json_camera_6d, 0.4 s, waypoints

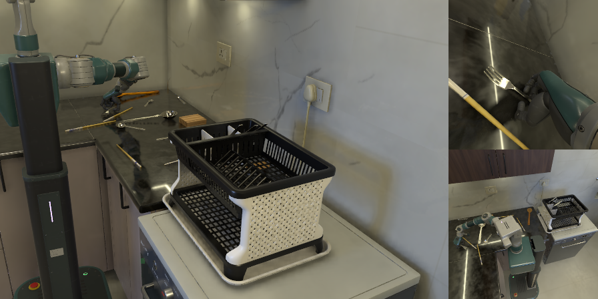R -604 -205 2264, -3 87 49, -98 -12 15, 11, tips 18 28 106, 18 65 108, 6 43 74, -10 40 66, -21 40 59. Base. Camera 761, 4 -91 -41
{"arm": {"position": [-0.604, -0.205, 2.264], "rotation": [-0.184, 0.478, -0.859, -0.983, -0.116, 0.146], "gripper": 0.011, "thumb": [0.018, 0.028, 0.106], "index": [0.018, 0.065, 0.108], "middle": [0.006, 0.043, 0.074], "ring": [-0.010, 0.040, 0.066], "little": [-0.021, 0.040, 0.059]}, "base": [0.000, 0.000, 0.000]}

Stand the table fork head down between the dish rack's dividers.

{"arm": {"position": [-0.603, -0.210, 2.262], "rotation": [-0.191, 0.473, -0.860, -0.981, -0.126, 0.149], "gripper": 0.002, "thumb": [0.018, 0.033, 0.106], "index": [0.019, 0.058, 0.108], "middle": [0.006, 0.043, 0.074], "ring": [-0.010, 0.040, 0.066], "little": [-0.022, 0.040, 0.058]}, "base": [0.000, 0.000, 0.000]}
